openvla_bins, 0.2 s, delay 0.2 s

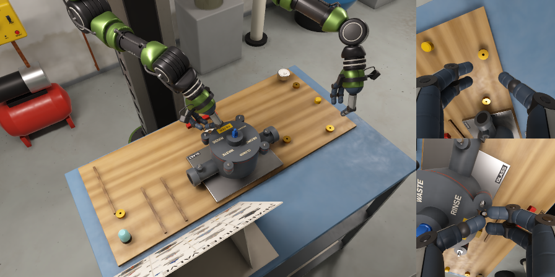R -8 -33 968, 12 60 79, -86 -33 39, 0, tips 0 -9 130, 12 10 131, -12 6 130. L 428 -105 1012, 5 61 79, 12 78 -61, 36, tips 0 27 146, 12 -26 146, -12 -25 146. Base. Camera 903, -5 -61 -79

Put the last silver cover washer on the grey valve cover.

128 128 128 128 128 128 0 128 128 128 128 128 128 128 128 128 128 128 128 128 128 128 73 128 128 128 128 128 128 128 128 128 128 128 128
